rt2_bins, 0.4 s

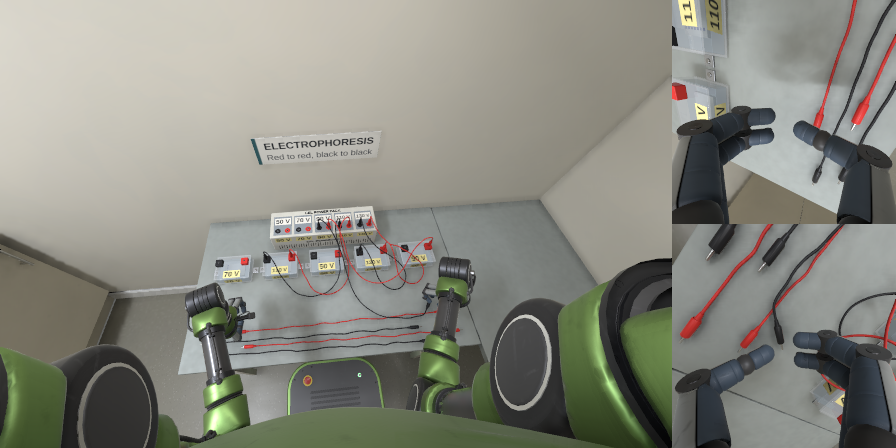R 325 -373 887, 11 18 -98, 65 73 21, 18, tips 0 -18 129, 12 17 131, -12 17 131. L 335 289 900, 36 -5 -93, -93 -7 -36, 18, tips 0 18 129, 12 -17 131, -12 -17 131. Base. Camera 101 -7 1776, 55 -5 -84, -9 -100 0

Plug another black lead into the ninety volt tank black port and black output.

0 131 128 107 108 139 138 218 128 128 128 128 128 128 128 128 128 123 133 125 135 132 125 219 128 128 128 128 128 128 128 128 128 128 128 128
